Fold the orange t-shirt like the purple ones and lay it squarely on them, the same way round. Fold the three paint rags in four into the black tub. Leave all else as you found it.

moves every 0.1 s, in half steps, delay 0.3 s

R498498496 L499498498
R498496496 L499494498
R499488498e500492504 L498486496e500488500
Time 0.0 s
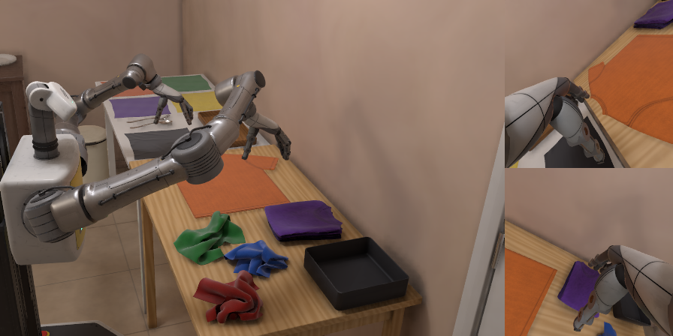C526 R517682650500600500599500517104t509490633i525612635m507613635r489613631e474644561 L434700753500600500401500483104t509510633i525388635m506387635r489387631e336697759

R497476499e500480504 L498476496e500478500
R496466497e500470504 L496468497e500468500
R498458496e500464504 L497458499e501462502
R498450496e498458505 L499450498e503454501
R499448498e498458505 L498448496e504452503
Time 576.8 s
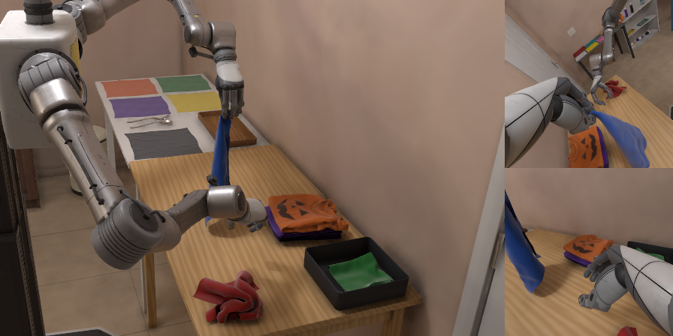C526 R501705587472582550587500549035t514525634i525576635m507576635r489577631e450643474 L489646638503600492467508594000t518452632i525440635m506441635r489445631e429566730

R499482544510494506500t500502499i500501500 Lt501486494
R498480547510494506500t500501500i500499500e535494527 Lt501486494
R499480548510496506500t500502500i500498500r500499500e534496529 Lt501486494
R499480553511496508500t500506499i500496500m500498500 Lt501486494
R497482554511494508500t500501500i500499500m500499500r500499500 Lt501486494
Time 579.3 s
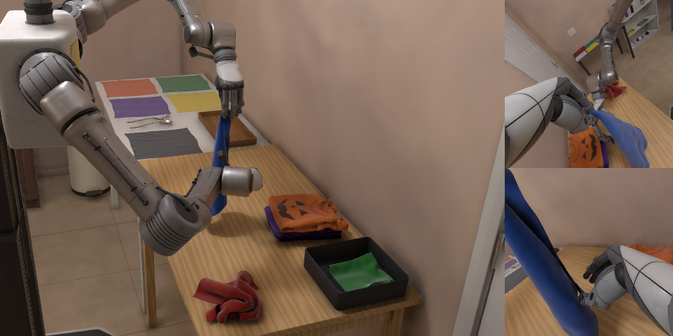C526 R496699633453562564581500559028t515528634i525573635m507573635r489574631e465656504 L489646639503600492467508594000t518452632i525440635m506441635r489445631e429566730

Lt501486494
Lt501486494
R499496498 Lt501486494
Lt501486494
R497498499 Lt501486494
Lt501486494
Lt501486494
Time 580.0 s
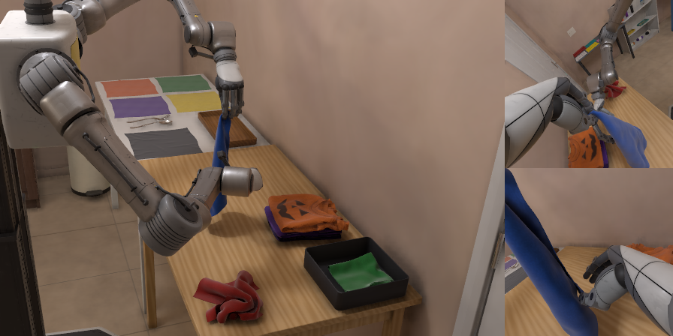C526 R496699632453562564581500559028t515528634i525573635m507573635r489574631e465656504 L489646639503600492467509594000t518452632i525440635m506441635r489445631e429566730

Lt501486494
Lt501486494
R496500500 Lt501486494
R494502501 Lt501486494
R492502502 Lt501486494
R492502502 Lt501486494
R490504503 Lt501486494
R490504503 Lt501486494
R489506506 Lt501486494
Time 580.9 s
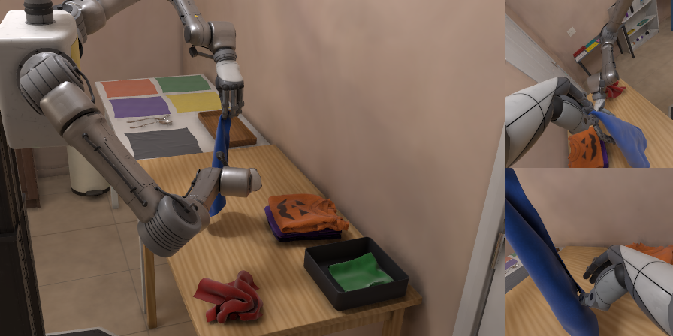C526 R495700633453562564581500559028t515528634i525573635m507573635r489574631e465657504 L489646639503600492467508594000t518452632i525440635m506441635r489445631e429566730

R489506506 Lt501486494
R490506507 Lt501486494
R490504507 Lt501486494
R491506509 Lt501486494
R492506511 Lt501486494
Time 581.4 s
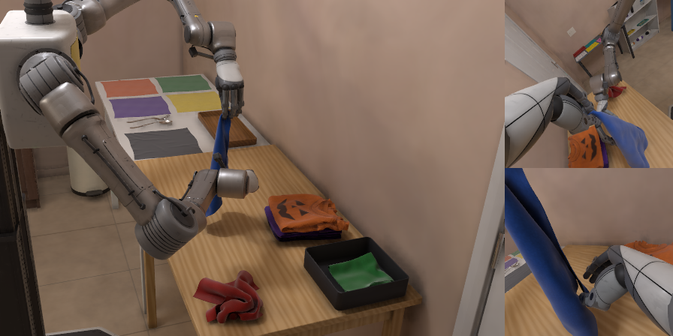C526 R493702634453562564581500559028t515528634i525573635m507573635r489574631e463659505 L489646639503600492467509594000t518452632i525440635m506441635r489445631e429566730

R492508511 Lt501486494
R494508510 Lt501486494
R496506509 Lt501486494
R496504509 Lt501486494
Lt501486494
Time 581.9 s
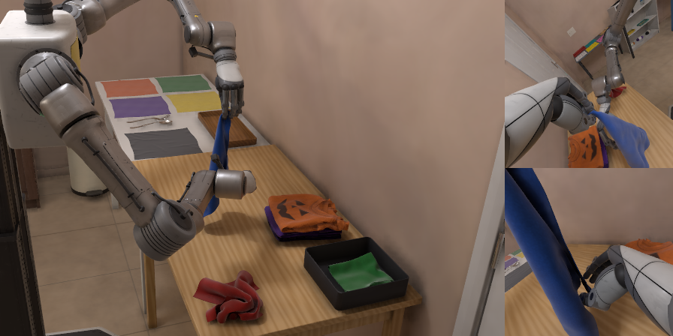C526 R491704637453562564581500559028t515528634i525573635m507573635r489574631e462662508 L489646639503600492467509594000t518452632i525440635m506441635r489445631e429566730

Lt501486494
Lt501486494
Lt501486494
Lt501486494
R499498498t500501500r500498500 Lt501486494
R500498496t500507498i500496499m500498499r500494500 Lt501486494
R502498495t500502500i500498500m500498500r500499500 Lt501486494
R502498495i500500501m500501500r500497500 Lt501486494
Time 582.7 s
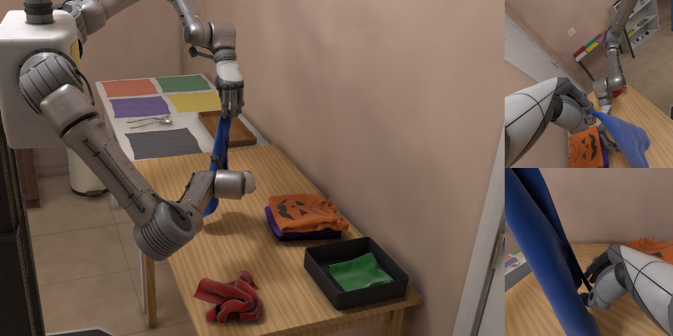C526 R491705638453562564581500559028t515528634i525573635m507573635r489574631e461663510 L489646639503600492467509594000t518452632i525440635m506441635r489445631e429566730

R502498495t500504500i500498500m500499500r500497500 Lt501486494
R500498496t500500501i500498500m500498500r500498500 Lt501486494
R500498496t500503500i500495499m500496500r500498500 Lt501486494
Ri500497500m500496500 Lt501486494
Rt500505499m500499500r500497500 Lt501486494
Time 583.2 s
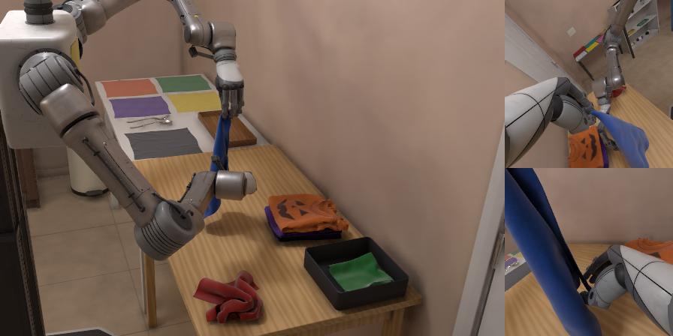C526 R492705637453562564581500559023t516532634i525571636m507572635r489569631e462662509 L489646639503600492467509594000t518452632i525440635m506441635r489445631e429566730

Rt500499500i500501500r499500500 Lt501486494
Rt500502500i500497500m500497500r500498500 Lt501486494
Ri500496500m500496500r500498500 Lt501486494
Rt500503500m500496500 Lt501486494
Rt500505499i500498499m500499500r500496500 Lt501486494
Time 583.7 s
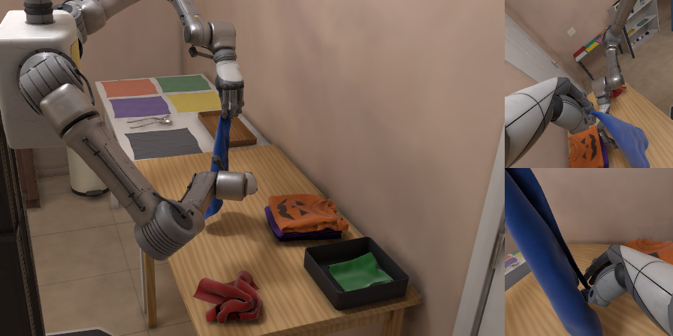C526 R492705637453562564581500559016t516535634i525567635m507568635r488566631e462662508 L489646639503600492467509594000t518452632i525440635m506441635r489445631e429566730

Rt501512497i499494498m500498499r500496500 Lt501486494
Rt502518494i499491497m500496498r500496500 Lt501486494
Rt501515494i499492497m500496498 Lt501486494
Rt500512495i499493497m500496499r500498500 Lt501486494
Rt500511496 Lt501486494
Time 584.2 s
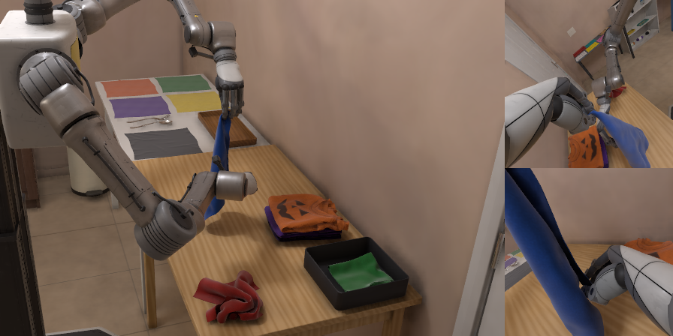C526 R492705637453562564581500559000t518545632i524560634m507563634r489561631e462662508 L489646639503600492467509594000t518452632i525440635m506441635r489445631e429566730

Rt500511496 Lt501486494
Rt500511495i499492497 Lt501486494
Rt500511495r500499500 Lt501486494
Rt500511495i498491497 Lt501486494
Rt500511495 Lt501486494
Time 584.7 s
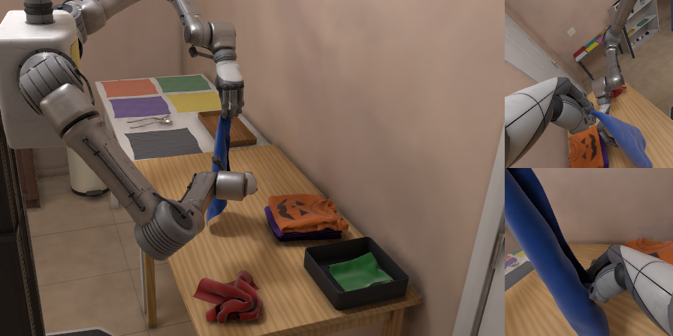C526 R492705637453562564581500559000t518547632i525560634m507560634r489558631e462662508 L489646639503600492467509594000t518452632i525440635m506441635r489445631e429566730

Rt500511495 Lt501486494
Rt500511495m500497499 Lt501486494
Rt500511495 Lt501486494
Rt500512495 Lt501486494
Rt500512495 Lt501486494
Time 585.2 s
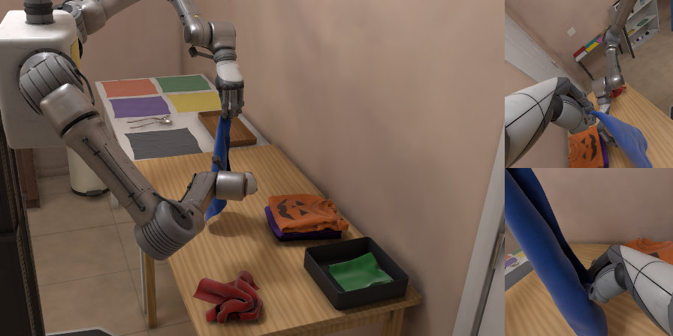C526 R492705637453562564581500559000t518547632i524560634m507560634r489557631e462662508 L489646639503600492467509594000t518452632i525440635m506441635r489445631e429566730

Rt500512495 Lt501486494
Rt500512495 Lt501486494
Rt500512495 Lt501486494
Rt500512495 Lt501486494
Rt500512495 Lt501486494
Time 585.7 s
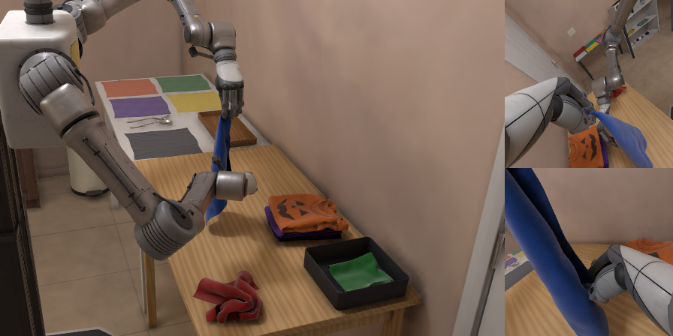C526 R492705637453562564581500559000t518547632i524560634m507560634r489557631e462662508 L489646639503600492467509594000t518452632i525440635m506441635r489445631e429566730

Rt500512495 Lt501486494
Rt500512495 Lt501486494
Rt500512495 Lt501486494 B499500500
Rt500512495 Lt501486494 B491500500
Rt500512495 Lt501486494 B478500500
Rt500512495 Lt501486494 B467500499
Rt500512495 Lt501486494 B465500499
